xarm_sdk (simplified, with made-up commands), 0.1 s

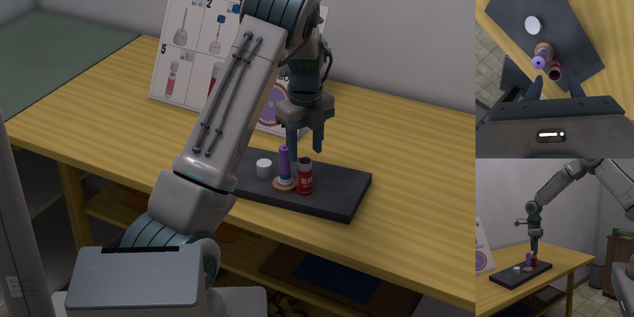R 557 -217 129, 0 0 -100, 50 -86 -1, 49. Base. Camera -708 -140 993, 82 4 -57, 1 -100 -5
arm.set_servo_cartesian([557.5, -216.5, 129.3, -179.7, 0.1, 30.3])
arm.set_gripper_position(378)
base.move(0.0, 0.0, 0.0)

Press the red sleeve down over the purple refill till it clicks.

arm.set_servo_cartesian([557.5, -215.8, 128.4, -179.7, 0.1, 30.3])
